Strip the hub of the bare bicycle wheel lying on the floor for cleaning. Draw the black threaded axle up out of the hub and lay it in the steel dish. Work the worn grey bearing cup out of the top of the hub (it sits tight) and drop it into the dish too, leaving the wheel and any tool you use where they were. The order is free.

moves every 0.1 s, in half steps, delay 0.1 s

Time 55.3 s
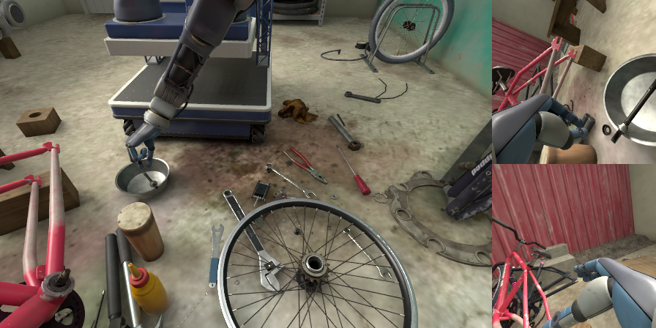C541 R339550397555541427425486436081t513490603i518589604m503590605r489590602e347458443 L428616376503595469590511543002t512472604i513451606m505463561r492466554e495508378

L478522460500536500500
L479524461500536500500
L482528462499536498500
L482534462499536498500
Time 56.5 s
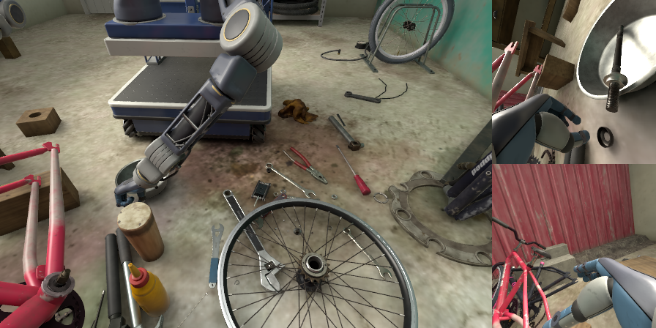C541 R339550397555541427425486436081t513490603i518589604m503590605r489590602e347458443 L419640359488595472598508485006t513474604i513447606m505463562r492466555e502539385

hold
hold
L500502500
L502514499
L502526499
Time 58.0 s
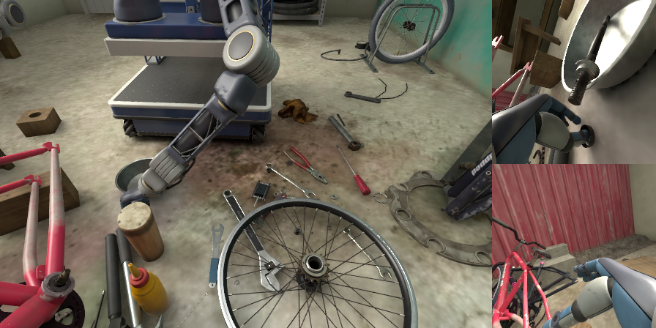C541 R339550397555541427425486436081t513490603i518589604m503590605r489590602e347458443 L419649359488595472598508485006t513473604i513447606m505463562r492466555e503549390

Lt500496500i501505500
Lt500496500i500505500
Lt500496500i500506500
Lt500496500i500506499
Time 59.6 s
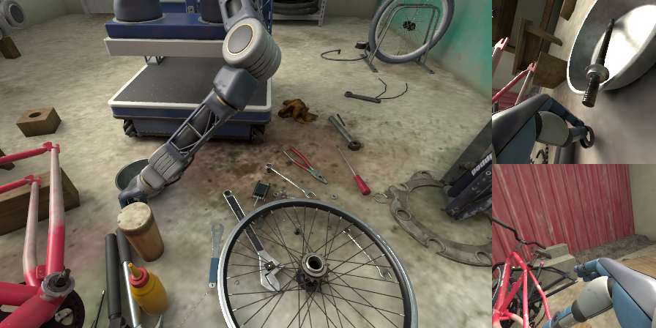C541 R339550397555541427425486436081t513490603i518589604m503590605r489590602e347458443 L419646359488595472598508485000t512467604i514458605m505463557r492465550e503545388

hold
hold
hold
L500480500
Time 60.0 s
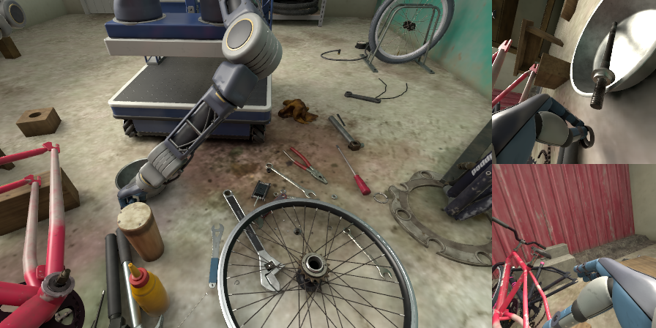C541 R339550397555541427425486436081t513490603i518589604m503590605r489590602e347458443 L419644359488595472598508485000t512467604i514458605m505463557r492465550e503543387

L498460501
L498440501
L496428505
L487432523
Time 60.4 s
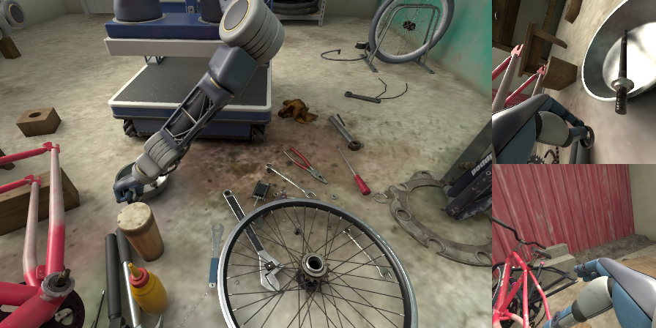C541 R339550397555541427425486436081t513490603i518589604m503590605r489590602e347458443 L419635359488595471598508485000t512467604i514458605m505463557r492465550e502534384

L481448545e463426479
L476470561e453446485
L475488571e446464489
L472498574e443480492
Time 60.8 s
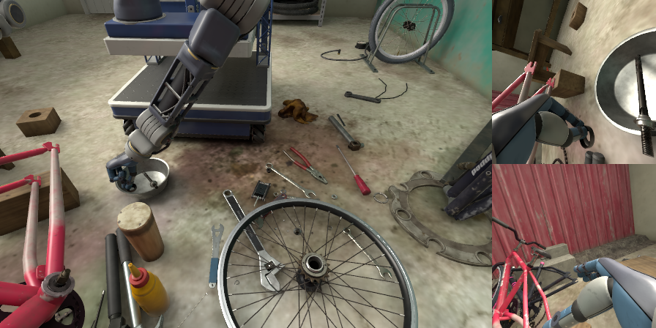C541 R339550397555541427425486436081t513490603i518589604m503590605r489590602e347458443 L415626370488595472598508485000t512467604i514458605m505463557r492465550e495518379

L473502572
L476514565
L480528554
L485542535
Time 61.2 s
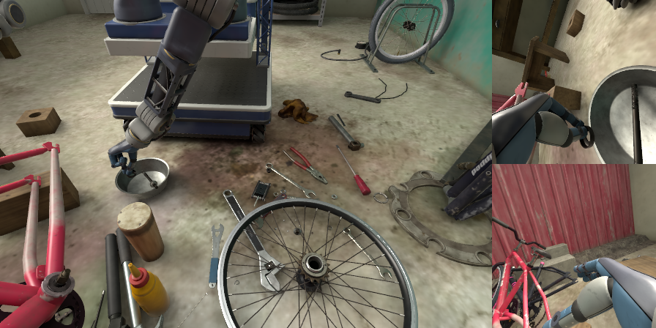C541 R339550397555541427425486436081t513490603i518589604m503590605r489590602e347458443 L409628384488595472598508485000t512467604i514458605m505463557r492465550e483516378

L493552517
L498556505
L499554503
L500546500
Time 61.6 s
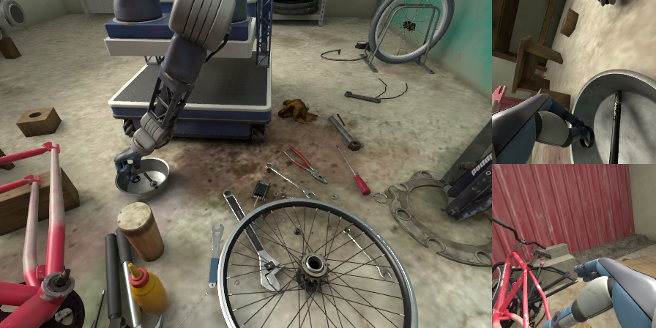C541 R339550397555541427425486436081t513490603i518589604m503590605r489590602e347458443 L408639388488595472598508485000t512467604i514458605m505463557r492465550e480526380

L500534500
L500516500
L500504500
hold
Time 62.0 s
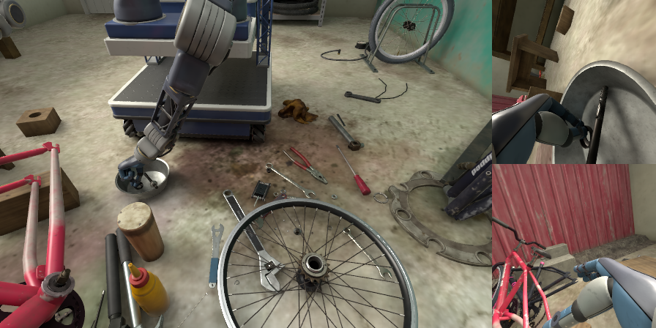C541 R339550397555541427425486436081t513490603i518589604m503590605r489590602e347458443 L408646388488595472598508485000t512467604i514458605m505463557r492465550e480534382

hold
Lt501496499i500502499
Lt500499500i500501500
Lt500501500i500499500
Lt500503500i499496501
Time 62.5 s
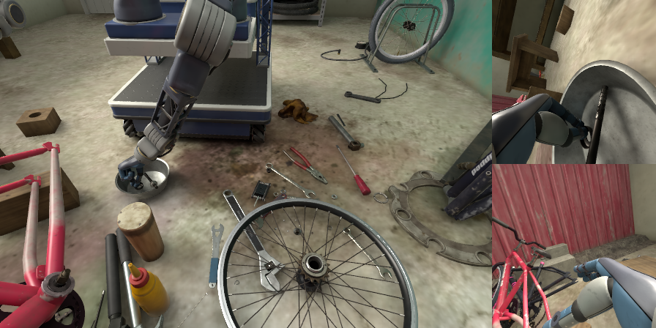C541 R339550397555541427425486436081t513490603i518589604m503590605r489590602e347458443 L408646388488595472598508485000t512469605i514458605m505463557r492465550e480534382

Lt500504500i499494501
Lt500508500i498484501m500500502r500501502
Lt500505500i498486501m500500504r500501504
Lt500502500i499494499m500500504r500501504
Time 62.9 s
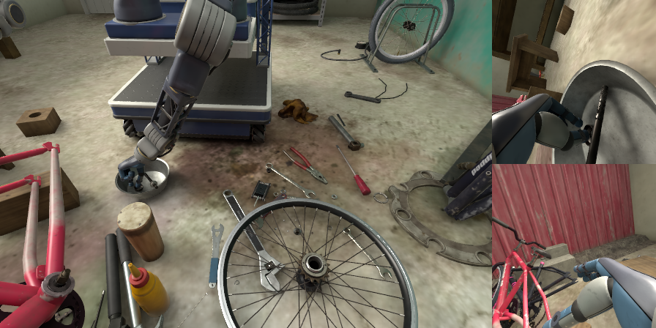C541 R339550397555541427425486436081t513490603i518589604m503590605r489590602e347458443 L408646388488595472598508485006t512474605i513449607m505463558r492466551e480534382

Li500500499r500500503
hold
Lm500500501
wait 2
L500480500t500510500i500489500
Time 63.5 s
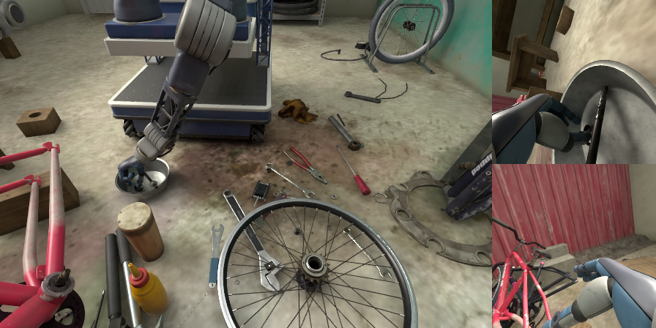C541 R339550397555541427425486436081t513490603i518589604m503590605r489590602e347458443 L408646388488595472598508485008t512475605i513447606m505463562r492466555e480534382

L500460500t500514500i500485500e500468491
L501436497e504442486
L505416497e503420485
L514404492e511410487
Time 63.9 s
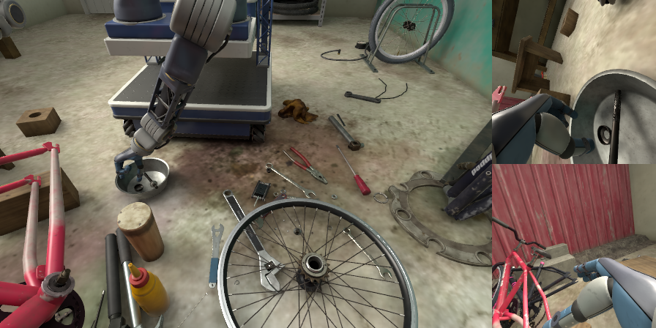C541 R339550397555541427425486436081t513490603i518589604m503590605r489590602e347458443 L408636388488595472598508485027t512487605i513433606m505463562r492466555e480526380

L524404489e527410492
L536406483e545412498
L543410479e550416504
L542418477e553424510
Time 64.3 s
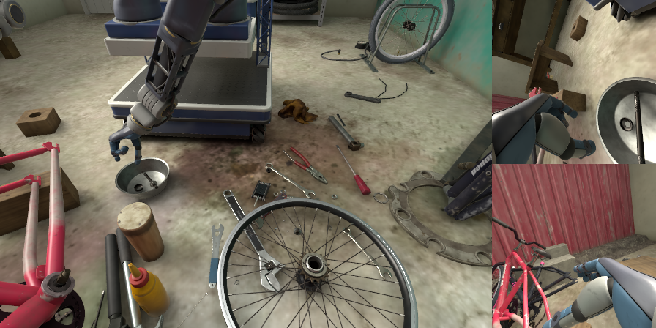C541 R339550397555541427425486436081t513490603i518589604m503590605r489590602e347458443 L414615385488595471599508485029t512489605i513432606m505463562r492466555e485506378

L539430479e552432512
L530448484e541454512
L519466489e525472509
L510484497e516488505
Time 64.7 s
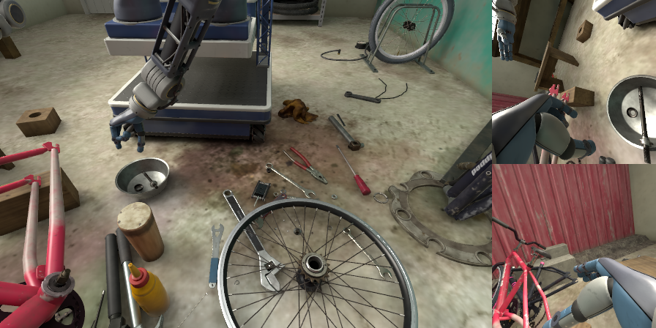C541 R339550397555541427425486436081t513490603i518589604m503590605r489590602e347458443 L421602381488595472598508485029t512489605i513432606m505463562r492466555e496492380

hold
L500498500
hold
hold
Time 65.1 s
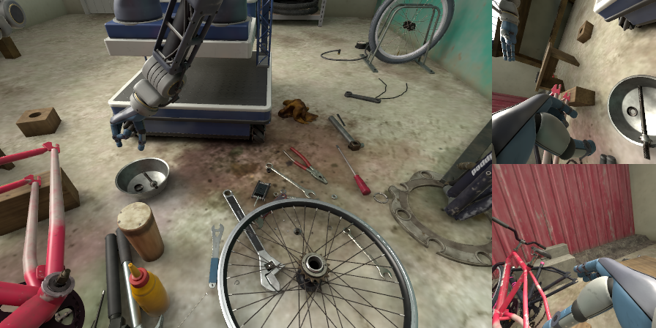C541 R339550397555541427425486436081t513490603i518589604m503590605r489590602e348458443 L422601380488595472598508485029t512489605i513432606m505463562r492466555e498490381

hold
hold
hold
hold
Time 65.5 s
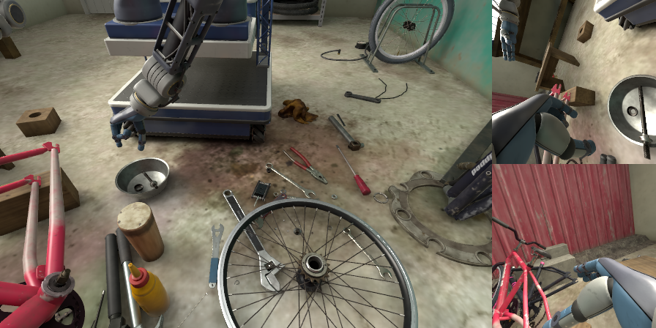C541 R339550397555541427425486436081t513490603i518589604m503590605r489590602e348458443 L422601380488595472598508485029t512489605i513432606m505463562r492466555e498490381

hold
